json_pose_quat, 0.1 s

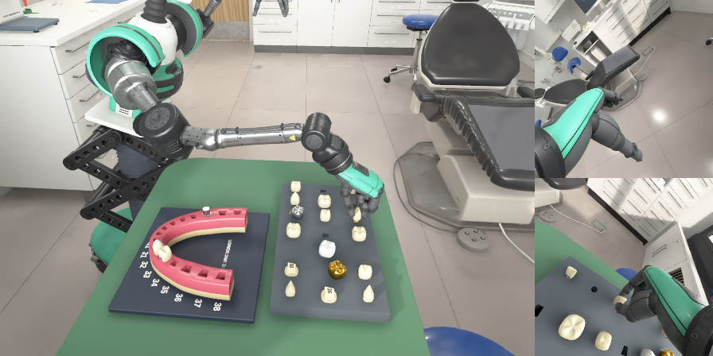R 701 -493 53, -1 0 -100, 100 2 -1, 3, tips 14 33 124, 16 57 126, 7 44 68, -10 40 60, -21 40 54. L 408 435 278, 0 0 -100, -100 0 0, 96, tips 15 12 123, 21 -106 124, 4 -106 125, -13 -107 122, -28 -104 102. Base. Camera 584 -1186 584, -10 83 -55, 99 11 -1
{"right": {"position": [0.701, -0.493, 0.053], "rotation": [0.001, -0.698, -0.716, 0.003], "gripper": 0.003, "thumb": [0.014, 0.033, 0.124], "index": [0.016, 0.057, 0.126], "middle": [0.007, 0.044, 0.068], "ring": [-0.010, 0.040, 0.060], "little": [-0.021, 0.040, 0.054]}, "left": {"position": [0.408, 0.435, 0.278], "rotation": [0.000, -0.707, 0.707, -0.002], "gripper": 0.096, "thumb": [0.015, 0.012, 0.123], "index": [0.021, -0.106, 0.124], "middle": [0.004, -0.106, 0.125], "ring": [-0.013, -0.107, 0.122], "little": [-0.028, -0.104, 0.102]}, "base": [0.000, 0.000, 0.000]}

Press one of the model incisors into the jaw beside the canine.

{"right": {"position": [0.699, -0.495, 0.080], "rotation": [0.001, -0.695, -0.719, 0.003], "gripper": 0.000, "thumb": [0.017, 0.052, 0.118], "index": [0.019, 0.039, 0.119], "middle": [0.007, 0.043, 0.065], "ring": [-0.010, 0.041, 0.057], "little": [-0.021, 0.041, 0.052]}}
